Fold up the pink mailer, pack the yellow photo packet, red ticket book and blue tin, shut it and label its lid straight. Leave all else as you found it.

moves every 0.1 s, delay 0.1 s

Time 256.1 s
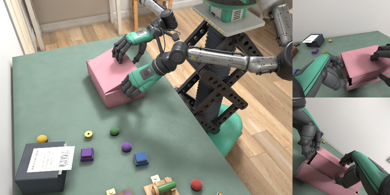C543 R481644462463591482418459461042t515520624i521577626m504578626r487593622l473574609e495613562 L489648431476586545586497551036t515477624i521427625m504425625r487424622l473422609e606606408

Rr500497500
Rr500496500
Rr500496500
R500502500501500496500t500497501i499503500m500502500r500499500l500503500 L501504502t500504501
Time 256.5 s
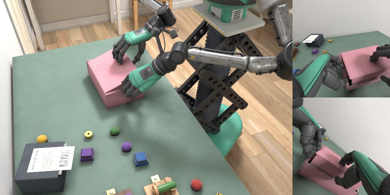C543 R482645462466593484416462460043t515520624i521577626m504578626r487589622l473575609e495613562 L489648431476586545586497551036t515477624i521427625m504425625r487424622l473422609e606606408

R501505501504500490500m500503500r500499500e498497498 L502502501t500505501i500497500r500499500l500499500
R501506501507500485500t500494500i500506499m500506499r500503500l500507500 L503497498t500506501m500499500
R500506500509500483500t500495500i500504500r500501500l500506500 L504491495i500497500
R500506500508500483500t500494500i501503500m500505500r500503500l500505500 L504486492499501500500t500501500i500501500m500501500r500501500l500501500
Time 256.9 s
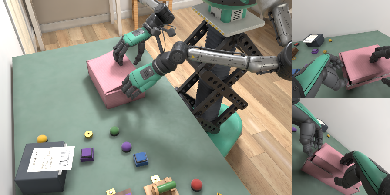C543 R483646463480597491412478458053t515515624i520582625m504583625r487589622l473581609e495612560 L490647430477586545586496551042t515481624i521424625m504424625r487423622l473421609e607605407

R501508500507500484500t500495500i501502500m500506501l500504500 L504485490497501501500
R501507500505500488500t500496500i501502500r500501500 L504488490495502502500
R500503500503500493500i500501500m499503500r500498500l500502500 L503492490492504503500
R499493501r500496500l500502500 L503494490491505504500t500498500r500502500l500502500
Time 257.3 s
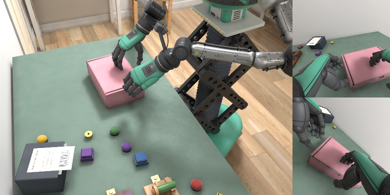C543 R484649463499600499410499457062t515509624i521585625m504588625r487591622l473586609e495612558 L491642427476588541587500549041t515482624i521425625m504425625r487424622l473422609e609599405

R499481501501499499500r500495500 L503496490491505505500t500492499i500503500m500502500
R495474505501496500500m500498501e491488504 L503496490491505505500t500498500i500501500m500501500
R490477511501492500500m500497500e488487514 L503496491490505505500t500492499i500505500m500503500
R483486520502489499500m500497500 L502495491490504505500t500501500i499500500m500499500r500502500l500503500e505484496
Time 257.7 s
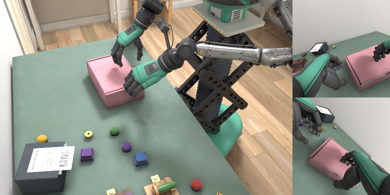C543 R483642464500600501411501454063t515509624i521586625m504588625r487586622l473588609e492608560 L492640422473591531590512542035t515477624i521427625m504427625r487426622l473424609e612594403

R477493525502485498500 L502496491491504504500t500496500i500503500m500501500e505482495
R474496529503483497500t500498500i500501500m500501500r500502500l499502500 L502495491491505504500t500503500i500499500m500501500r500502500e505484496
R473498529503482497500 L503497491491505504500i501500500m500502500
R473497529503481497500l500501500 L503496490490505505500t500502500i500499500m500500501r500502500l500502500
